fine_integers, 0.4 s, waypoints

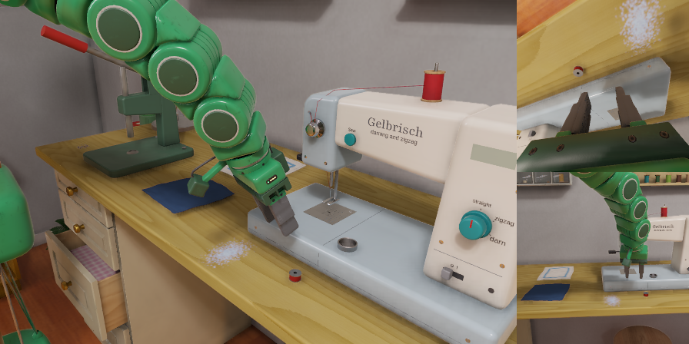R 574 497 889, 7 42 -91, -99 14 -1, 42. Camera 1031 102 1217, -74 56 -38, 61 79 0
57394,49701,88906,-18194,21015,3987,4183

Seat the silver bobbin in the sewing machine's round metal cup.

61413,48608,86395,-20980,18910,4594,4183
